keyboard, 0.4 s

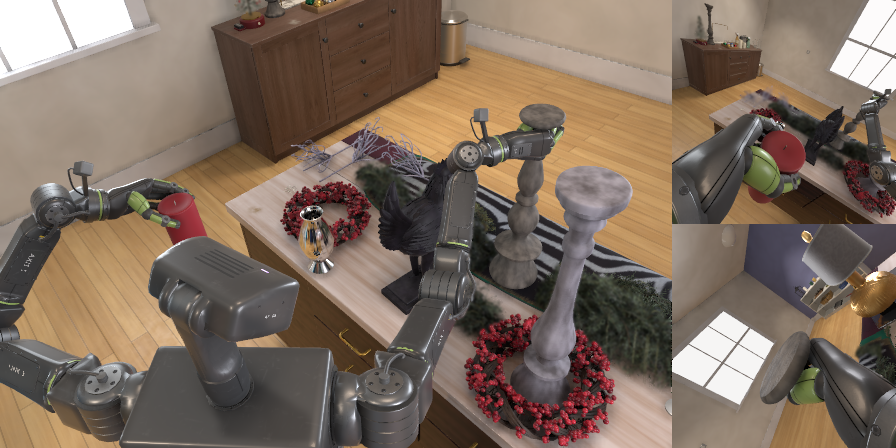R 408 619 1026, 60 -8 80, 80 1 -60, 0, tips 14 47 122, 22 52 125, 5 50 124, -12 48 122, -27 50 109. L -380 630 808, 81 57 -11, -14 0 -99, 63, tips 15 -15 125, 21 -91 125, 4 -94 125, -13 -94 122, -27 -89 109. Camera 1110, -7 65 76, 99 10 0

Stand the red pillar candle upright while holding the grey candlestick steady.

R> a32 r78 s22 e2 L> a1 s1 x15
